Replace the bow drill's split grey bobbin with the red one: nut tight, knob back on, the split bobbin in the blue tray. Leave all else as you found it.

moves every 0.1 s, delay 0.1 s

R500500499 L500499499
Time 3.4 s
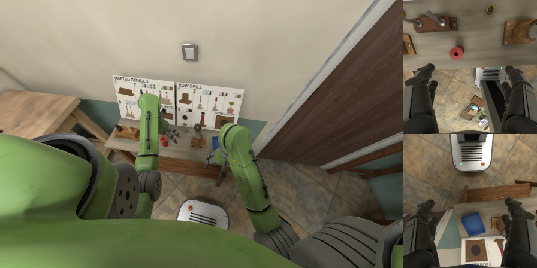C559 R524648300500600500403500525126t518426647i518574647m482574647r482426647e550613233 L448660346500600500597500476126t518574647i518426647m482426647r482574647e453614271

B500504501
B499513504
R499499499 B498526508
B498538512
B497548515
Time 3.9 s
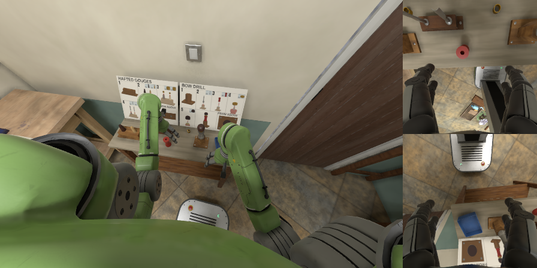C558 R522648300499600500403499525126t518426647i518574647m482574647r482426647e548613233 L447659347499600500597501476126t518574647i518426647m482426647r482574647e452614271

B497554517
B496556517
B497553516
B497547514
B498538512
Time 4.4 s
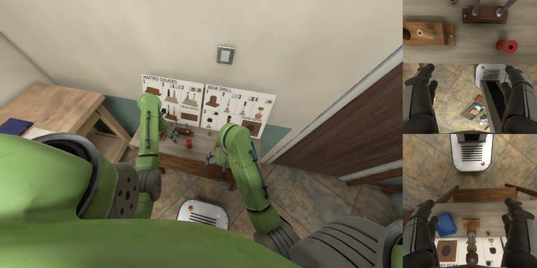C559 R524648299500600500403500525126t518426647i518574647m482574647r482426647e554613231 L449660346501600500597500476126t518574647i518426647m482426647r482574647e458614270

B498527509
B499514505
hold
hold
hold
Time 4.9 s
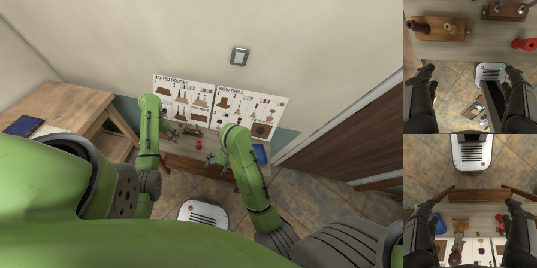C559 R525648300500600500403500525126t518426647i518574647m482574647r482426647e552613232 L450660346500600500597500476126t518574647i518426647m482426647r482574647e455614271

hold
hold
hold
hold
hold
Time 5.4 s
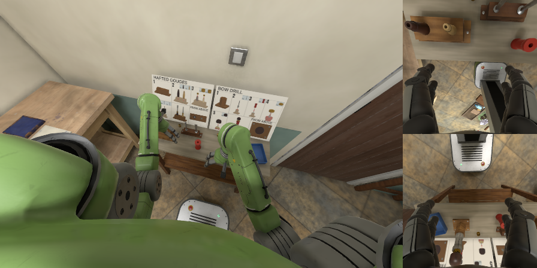C559 R524648300500600500403500525126t518426647i518574647m482574647r482426647e550613233 L448660346500600500597500476126t518574647i518426647m482426647r482574647e453614271

hold
R508498510500497500500t500501500i500499500m500499500r500501500 L502488499500523500500t500499500i500501500m500501500r500499500
R514497522500493500500t500507500i500494500m500494500r500506500 L503478499500545500500t500493500i500507500m500507500r500493500
R519496533500492500500t500512500i500488500m500488500r500512500 L512474503500556500500t500488500i500512500m500512500r500488500
R522496539501492500500t500511500i500489500m500489500r500511500 L523478505499556500500t500489500i500511500m500511500r500489500e504495511
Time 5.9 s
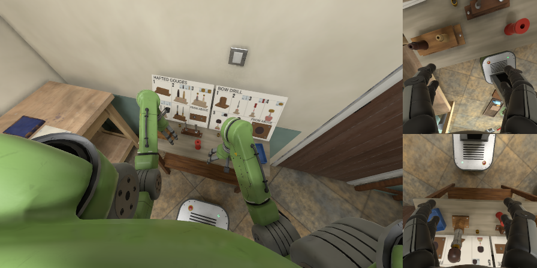C558 R527648306500600499402500519123t518431647i518570647m482570647r482430647e548612236 L449654346500600500579500439123t518570647i518430647m482430647r482570647e453613272

R524494543501492500500t500509499i500489499m500489499r500511499 L534483508499557500500t500491500i500511500m500511500r500489500e507498513
R526494544501491500500t500506500i500489500m500489500r500511500 L540489509500557500500t500494500i500511500m500511500r500489500e509500514
R526494544501492500500t500505500i500489500m500489500r500511500 L543491509500556500500t500495500i500511500m500511500r500489500
R525494543501492500500t500505500i500489500m500489500r500511500 L542492508499556500500t500495500i500511500m500511500r500489500
R523494539502492500500t500507500i500496500m500496500r500504500 L541492507499556499500t500493500i500504500m500504500r500496500e512492514
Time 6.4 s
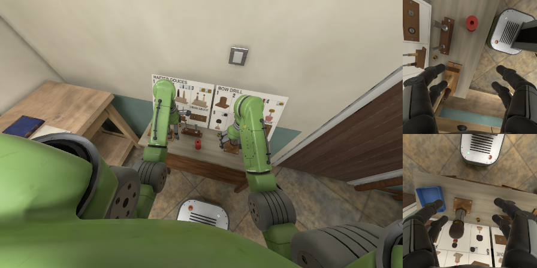C559 R540645328500600499400500505092t518444647i518552647m482552647r482448647e547608254 L468647350499600500489500401092t518556647i518448647m482448647r482552647e457611278

R521495535502491500500t500508500i500496500m500496500r500504500 L538493507500556499500t500492500i500504500m500504500r500496500e512492514
R517496529502491500500t500503500i500499500m500499500r500501500 L535494506500556499500t500492500i500503500m500503500r500497500e512493513
R514496524501492500500t500508500i500481498m500481498r500519498 L531495505500556499500t500493500i500518499m500518499r500482499e511494513
R511496519501492499500t500499500i500498500m500498500r500502500 L526495504500556499500t500502500i500501500m500501500r500499500e510494512
R508497513501492499500t500501500i500499500m500499500r500501500e501498510 L522495504500557499500t500501500i500501500m500501500r500499500e509494509
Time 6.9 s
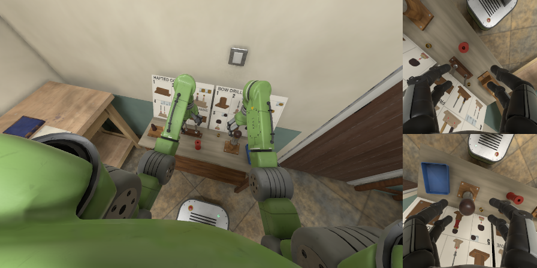C559 R549644344499600499401499490070t518454647i518539646m482539646r482461646e549604269 L486645354499600500410499456069t518545647i518460647m482460647r482540647e463608284

R504499506t500501500i500508501m500508501r500492501e501499506 L517496503500557500500t500500499i500493500m500493500r500507500e507495507
R501499501i500504500m500504500r500496500 L512497501500553500500t500498500
R500499499501500500500t500502500 L506498500500534499500
L502499499
hold
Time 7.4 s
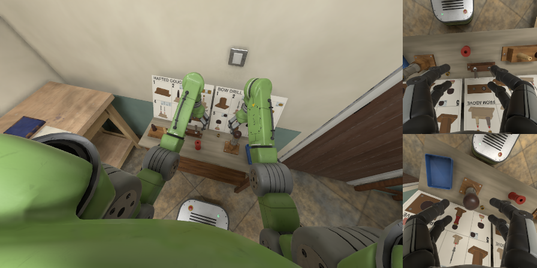C559 R551644347500600500401500484074t518455647i518545647m482545647r482455647e550603273 L492644356500600500406500535075t518546647i518455647m482455647r482545647e466608288

L500499499500500500500
hold
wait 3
R499499498 L499499498
L499498497
R499499498
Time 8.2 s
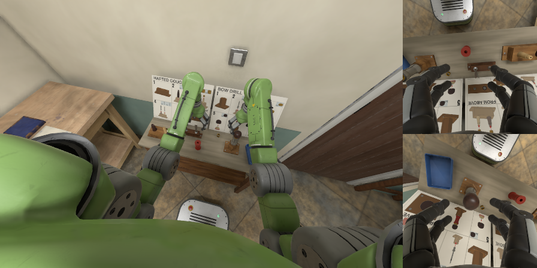C559 R551644347500600500401500484075t518455647i518545647m482545647r482455647e550603272 L492644355500600500407500536075t518546647i518455647m482455647r482545647e466607288

hold
L500500499
hold
R500504499t500505500i500495500m500495500r500505500 Lt500495500i500506500m500506500r500494500
R500514499t500511500i500489500m500489500r500511500 Lt500489500i500511500m500511500r500489500
R499522499t500512500i500488500m500488500r500512500 Lt500489500i500512500m500512500r500488500
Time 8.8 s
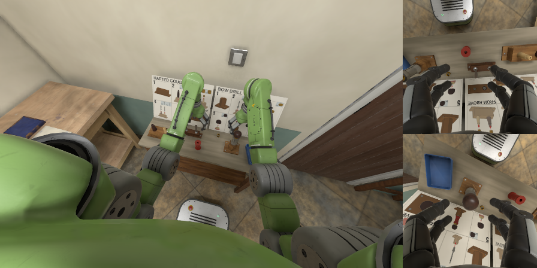C559 R551645347500600500401500484073t518455647i518545647m482545647r482455647e550604272 L492644355500600500407500535073t518545647i518456647m482456647r482544647e466607288

R499524499t500507500i500493500m500493500r500507500 Lt500488500i500512500m500512500r500488500
R499521499t500512498i500483497m500483497r500517497 Lt500488500i500512500m500512500r500488500
R499517499t500502500i500498500m500498500r500502500 Lt500494499i500508499m500508499r500492499
R500511499t500507499i500491499m500491499r500509499 Lt500480494i500528491m500528491r500472491
Rt500498501i500503501m500503501r500497501 Lt500497500i500503500m500503500r500497500
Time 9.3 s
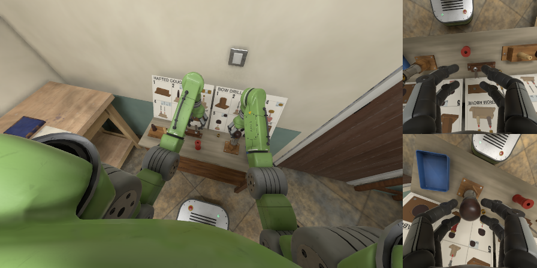C559 R550656347500600500401500484039t518472646i518527645m482527645r482473645e550611271 L492644355500600500407500535038t518527647i518473647m482473647r482527647e466607288

R500500499 Lt500488496i500515495m500515495r500485495
Lt500507503i500489504m500489504r500511504
Rt500499500
Rt500505500i500496500m500496500r500504500
hold
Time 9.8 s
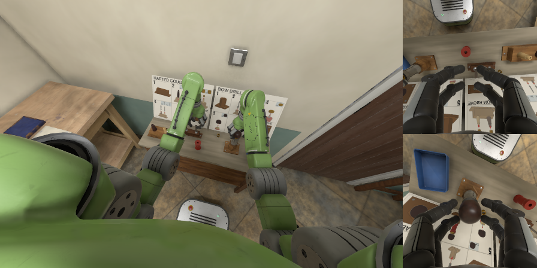C559 R550657347500600500401500484043t518470647i518529646m482529646r482471646e550611271 L492644355500600500407500535025t518521646i518480645m482480645r482520645e466607288

Rt500505500i500495500m500495500r500505500
Rt500505500i500496500m500496500r500504500
Rt500505500i500496500m500496500r500504500
Rt500505500i500496500m500496500r500504500
Rt500505500i500496500m500496500r500504500
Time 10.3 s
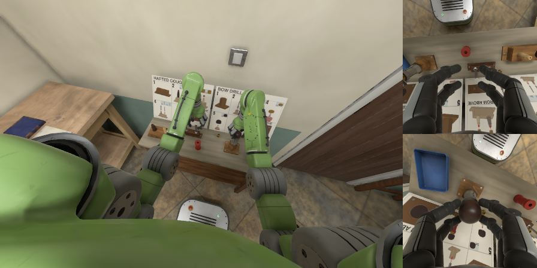C559 R550657347500600500401500484029t518478647i518523646m482523646r482477646e550611271 L492644355500600500407500535032t518524647i518476647m482476647r482524647e466607288

Rt500501500i500501500m500501500r500505500
Rt500504498i500494498m500494498r500505498
Rt500511496i500485495m500484495r500514495
Rt500517493i500475490m500475490r500521491
Rt500517493i500476490m500476490r500522491
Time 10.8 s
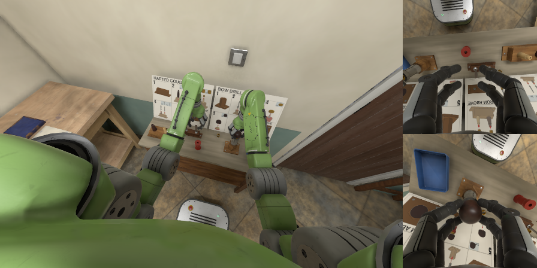C559 R550657347500600500401500484024t519481646i518521646m482521646r482480646e550611271 L492644355500600500407500535032t518524647i518476647m482476647r482524647e466607288

R500494499i500478491 L500499499501512500500
R500485499m500479491e500498502 L500499498500533500500e500497499
R500480491e500500504 L500499498500549500500e500494499
R501482476e500503499 L500499499500554500500e500495500
R502490461 L500500499500555500500
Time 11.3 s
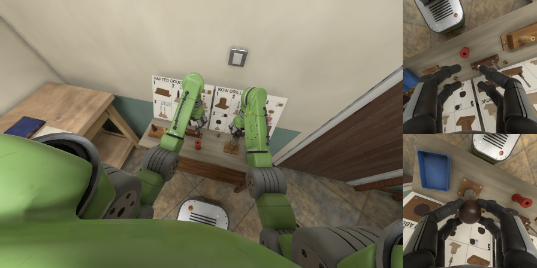C559 R550654347500600500401500484020t520482646i518518645m482518645r482482645e550612271 L492644355500600500421500561032t518524647i518476647m482476647r482524647e466607287

R502498451e501505478 L500499498500555500500e500501501
R502512453 L500499497500556500500e500499500
R502529464e500513479 L500499498500555500500e500498500
R502544477 L500500499500555500500
R500549491e500516488 L500499501500555500500e500499501
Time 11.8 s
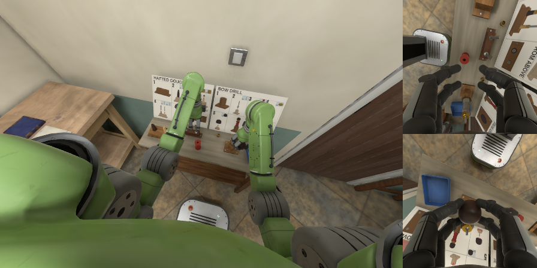C559 R551652328500600501401500484019t520482646i518518645m482518645r482483645e550619254 L492643355500600500508500600032t518524647i518476647m482476647r482524647e466606287

R500552497t498516493i501481492m501479491r501518492 L499501501500556500500
R499549499 L500499500500556500500
R500545498 L499499498500543500500e500503501
R500539498 L500498498500522500500
R500532498
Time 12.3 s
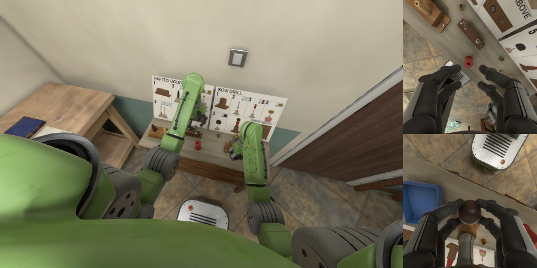C559 R551681324500600499401500484020t519482646i518518645m482518645r482483645e550630248 L492644355499600500590501544032t518524647i518476647m482476647r482524647e466608287

R499526498 L500499499
R499523499
R500522499i501479491m501479491r501520492
R500519499
R500514499i501479491m501479491r501520492
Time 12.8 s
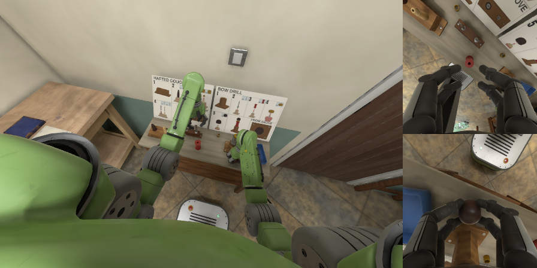C559 R551695324500600500401500484020t519482646i518519645m482518645r482482645e550634247 L492644355499600500592501540032t518524647i518476647m482476647r482524647e466607288

R500508499i501479491m501479491r501520492
R500503499i501479491m501479491r501520492
Ri501479491m501479491r501520492
Ri501479491m501479491r501520492
Ri501479491m501479491r501520492
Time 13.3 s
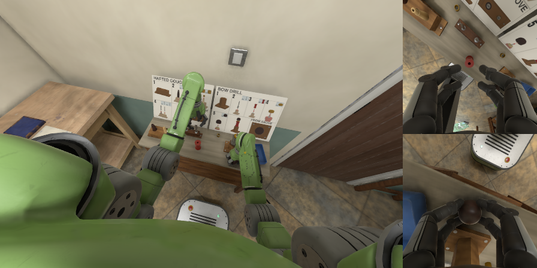C559 R551699324500600500401500484020t519483646i518519645m482518645r482482645e550635247 L492644355499600500592501540032t518524647i518476647m482476647r482524647e466607288

Rt499508497i501489496m501489496r501510496
Rt500499500i500499500m500499500r500501500
Ri500501500m500501500r500499500
Rt500498500i500501500m500501500r500499500
Rt500498500i500501500m500501500r500499500
Rt500497500i500502500m500502500r500498500
Rt500496500i500503500m500504500r500497500
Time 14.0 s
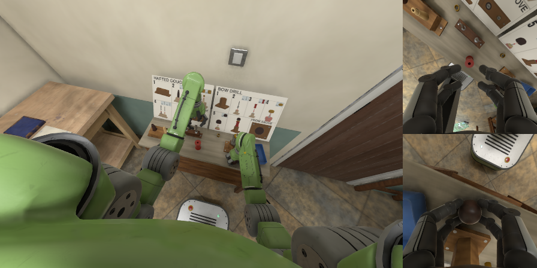C559 R551699324500600500401500484025t520480646i518522646m482521646r482479646e550635247 L492644355499600500592501540032t518524647i518476647m482476647r482524647e466607288

Ri500503500r500497500
Rt499497500i500503500m500503500
Rm500502500r500498500
R500493499500498500500i500502500
R500480499500495500500t500500501
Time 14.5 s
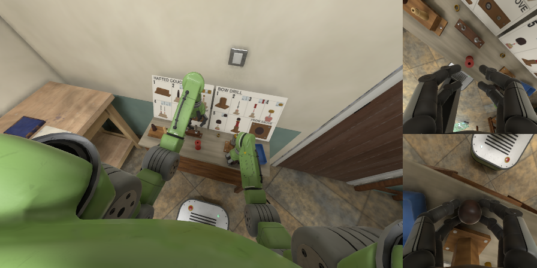C559 R551699324500600500401500484033t519476646i518525646m482525646r482476646e550635247 L492644355499600500592501540032t518524647i518476647m482476647r482524647e466607288

R500465499500492500500i500500501
R500455499500489500500t500499501m500500501
R504450499500488500500r500499501 L507500497500501500500
R511449500500486500500m500501501 L520502496500503500500
R519455500499485500500i500501500 L534503494500504500500
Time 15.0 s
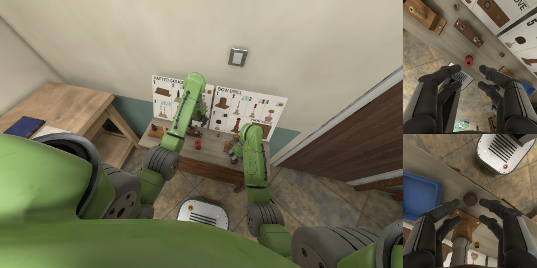C559 R552679324500600501406500467034t519475647i518525647m482525646r482475646e550630247 L495644355499600500592501539032t518524647i518476647m482476647r482524647e467607288

R527462500499483500500 L545505493500504500500
R535470500499482500500 L551506492501505499500
R541474500499481500500 L553506492501506499500
R544476500499482500500 L553506491501506499500
R544477499500482499500 L552505491500505499500
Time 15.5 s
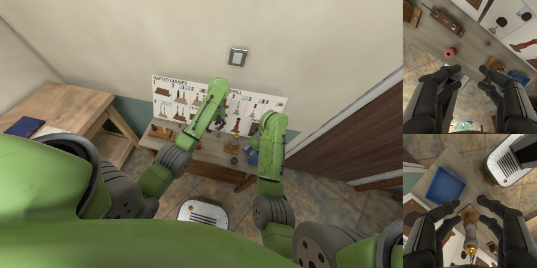C559 R569662324499600500420499439036t519475647i518526647m482526647r482474647e553620250 L518647352499600500595501530032t518524647i518476647m482476647r482524647e476608290

R544477499500481499500 L550505492500505499500
R544478499500481499500 L547505493501505499500
R543478500500483499500 L541504493501504499500
R539480500500484499500 L534503494500503499500
R533482500500486499500 L526502495500503499500
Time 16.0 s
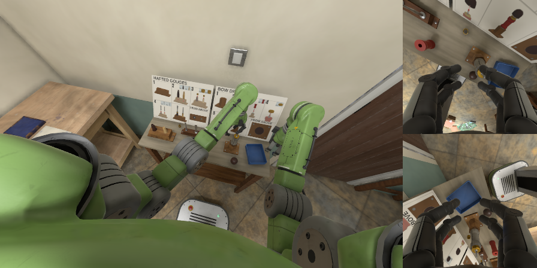C559 R591650324499600500443499418036t519475647i518526647m482526647r482474647e560610256 L543650348499600500597501523032t518524647i518476647m482476647r482524647e490606294

R527485499500488499500 L519502496
R521487499501491499500 L511501497501502499500
R516490499501493499500 L504500498
R510493499500495500500
hold
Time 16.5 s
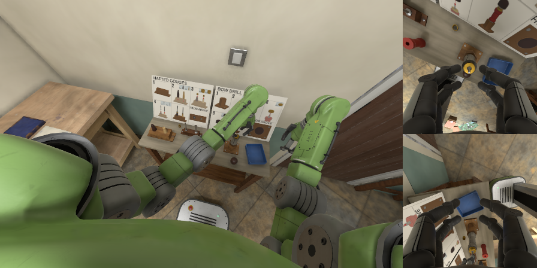C559 R604644324500600500459500409036t519475647i518526647m482526647r482474647e565603259 L550651347499600500598500519032t518524647i518476647m482476647r482524647e495605295

hold
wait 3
R498499500 L498499500
hold
R498499500
hold
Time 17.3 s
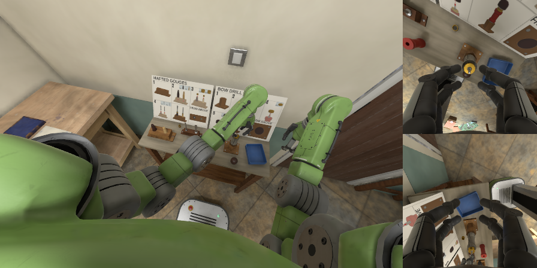C559 R604644324499600500460500408036t519475647i518526647m482526647r482474647e566602260 L550651347500600500598500519032t518524647i518476647m482476647r482524647e495605295

hold
L498507498t500496500i500503500m500503500r500497500
L498514498t500494500i500505500m500505500r500495500
L498518499t500494500i500505500m500505500r500495500
L498517500500500499500i500505500m500505500r500495500
L498515499t500495498i500507498m500507498r500493498
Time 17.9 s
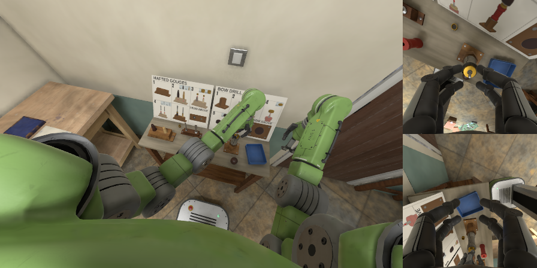C559 R604644324499600500460500408036t519475647i518526647m482526647r482474647e566602260 L550657347500600500598500519022t518518647i518480647m482480647r482520647e494607294

L498511499t500499500i500502500m500502500r500498500
L499505499
hold
hold
Lt500497500i500502500m500502500r500498500
Lt500494500i500505500m500505500r500495500
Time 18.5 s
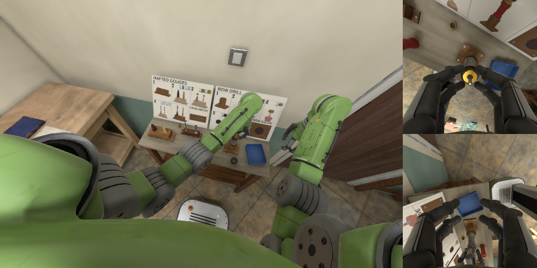C559 R604644324499600500460500408036t519475647i518526647m482526647r482474647e566602260 L550661347500600500598500519018t518517647i518483647m482483647r482517647e494610294

hold
Lt500494500i500505500m500505500r500495500
Lt500499500i500505500m500505500r500495500
Li500501500m500505500r500498500
Lt500496498i500504498m500504498r500496498
Lt500491496i500509496m500508496r500491496
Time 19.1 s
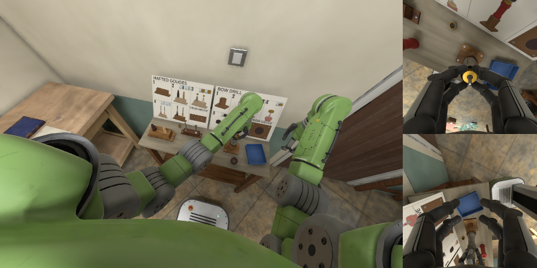C559 R604644324499600500460500408036t519475647i518526647m482526647r482474647e566602260 L550661347500600500598500519007t519512647i518488647m482489647r482511647e494610294

L499499499500496500500
L499499499500476500500m500507497
L499498499500455500500m500507497
L499498498500444500500i500507497m500508497r500494497
L499498498500442500500t499494498m500508497r500494497
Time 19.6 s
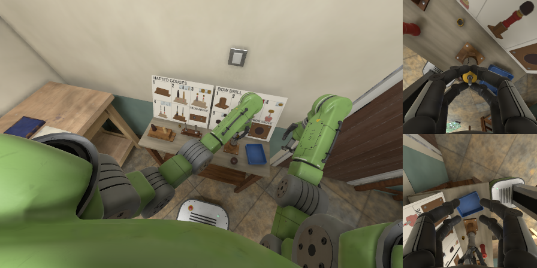C559 R604644324499600500460500408036t519475647i518526647m482526647r482474647e566602260 L550661347500600500587500549000t519507646i518493645m482491646r482507645e494608294

L499498498500441500500i500508497m500509496r500493497
L499498499500441500500i500507497m500507497r500493497e501494501
L499498499500441500500t499494497i500508496m500508496r500491496
L499498499500441500500t499493497i500510496m500509496r500490496
L499498499500441500500i500510495m500510495r500489495
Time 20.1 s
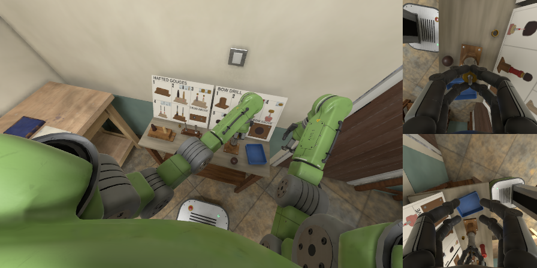C559 R604644324499600500460500408036t519475647i518526647m482526647r482474647e566602260 L550661347500600500512500599000t519507646i518493645m482493645r482508645e493605293

L499498499500441500500t499492497
L498498499500441500500
L498498498500442500500
L498498498500442500500
Re501499502 L499498498500442500500e501497502
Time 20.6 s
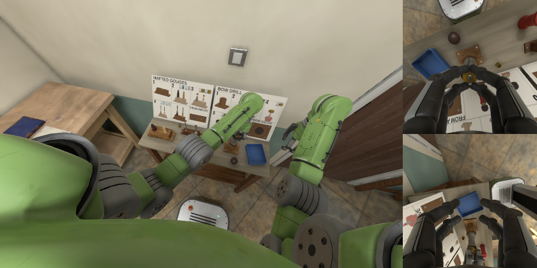C559 R604644324499600500460500408036t519475647i518526647m482526647r482474647e566602260 L550661347500600500414500551000t519506646i518492645m482493645r482507645e493599293

L499498499500441500500
L498498499500441500500
L498498498500441500500
L499498498500442500500
L499498499500442500500
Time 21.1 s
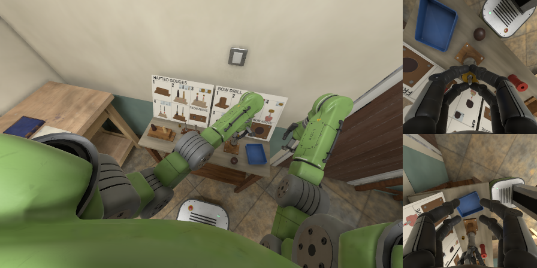C559 R604643324499600500460500408036t519475647i518526647m482526647r482474647e566601260 L550660347500600500413500451000t519505646i518492645m482493645r482507645e493595293

L499498499500442500500
L499498499500441500500
L499498499500441500500
L499498499501441500500
L498498499501441500500
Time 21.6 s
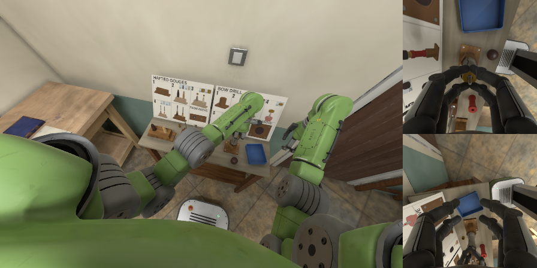C559 R604643324499600500460500408036t519475647i518526647m482526647r482474647e566601260 L550660347500600499499499400000t519505646i518492645m482493645r482507645e494591294

L498498498500442500500
L498498499500446500500
L499498499500464500500
hold
Lt499494497i500510496m500508496r500492496e502523502
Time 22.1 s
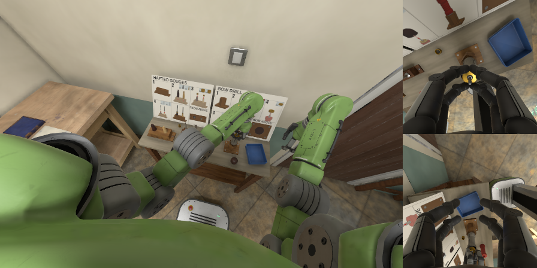C559 R604643324499600500460500408036t519475647i518526647m482526647r482474647e566601260 L550660347501600500579500439000t519505646i518492645m482493645r482507645e493591293

Lt499496498i500508497m500506498r500494498
hold
hold
Lm500507497r500493497
L499498498
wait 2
Lt499495498m500508497
Lt499499499i500505498m500504498r500496498
Lt499505500i500498500m500497500r500503500
Lt499509501i500494501m500493501r500508501
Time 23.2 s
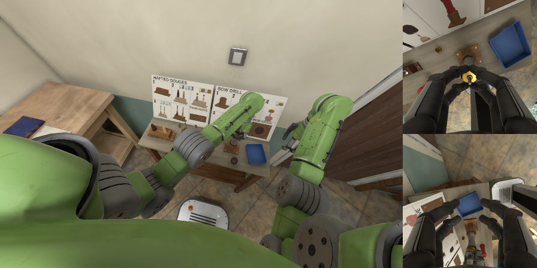C559 R604643324499600500460500408036t519475647i518526647m482526647r482474647e566601260 L550660347501600500580500440000t519506646i518491646m482492646r482507646e493591293

Lt499510501i500493501m500492501r500508501
L498498499t499508501i500493501m500492501r500508501
Lt500503500r500503500
Lt500499500i500499500m500499500r500501500
L498500499500503500500t500499500m500501500e501504501
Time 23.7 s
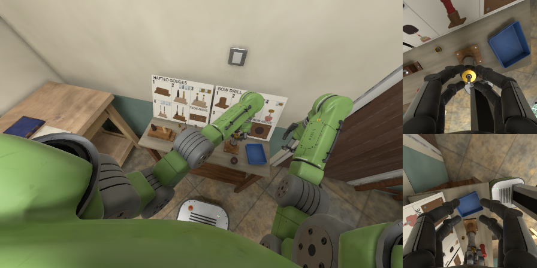C559 R604643324499600500460500408036t519475647i518526647m482526647r482474647e566601260 L550660347501600500580500440018t518517647i518483647m482483647r482516647e493591294

L499500499500523500500t500499500i500501500
L499500499500545500500
L499498499500556500500
L498499499500558500500
L498499499500558500500
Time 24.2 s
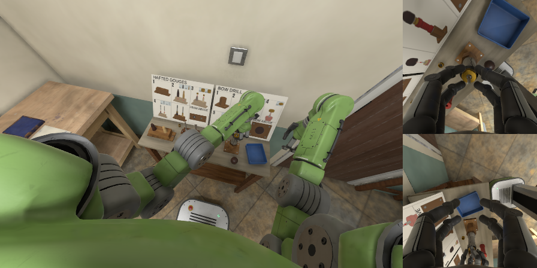C559 R604643324499600500460500408036t519475647i518526647m482526647r482474647e566601260 L550659347500600500530500405016t518516647i518484647m482484647r482516647e493593293

L499499499500558499500
L499499499500559499500
L499499500500559500500
L498500499500558500500
L499499499500559500500
